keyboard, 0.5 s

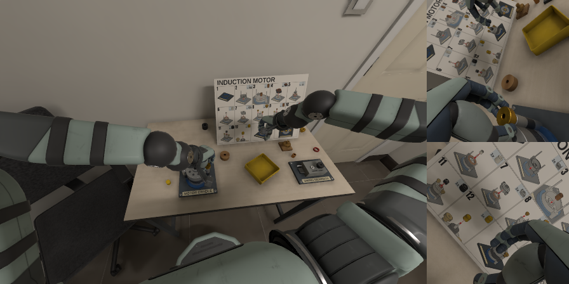R 215 448 412, 0 100 0, -14 0 99, 40, tips 13 13 105, 20 66 106, 6 66 105, -8 34 55. L -24 456 261, -1 100 0, -51 -1 -86, 18, tips 13 -24 104, 20 -55 106, 5 -53 105, -8 -34 50. Base. Head -16 51. Camera 561, 0 78 63, 100 0 0

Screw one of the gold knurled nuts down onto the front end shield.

R> x1 L> s1 e55 x15 ring 0 -1 -1
